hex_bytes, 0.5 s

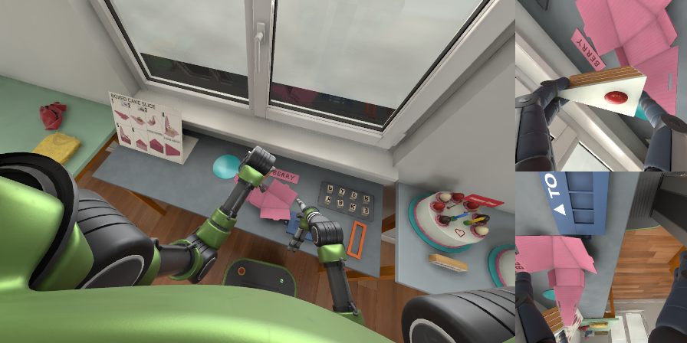R 149 833 220, -33 94 7, -21 0 -98, 126, tips 0 -102 127, 12 102 129, -12 102 129. L 13 760 419, 29 85 44, -85 44 -30, 95, tips 0 60 146, 12 -52 147, -12 -51 147. Base. Camera 960, 0 87 49, 100 0 0

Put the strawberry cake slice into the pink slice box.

8008008008008008000008008008008008008008008008009387EF8E66ED961AA55DE800800800800800800800800800800800800
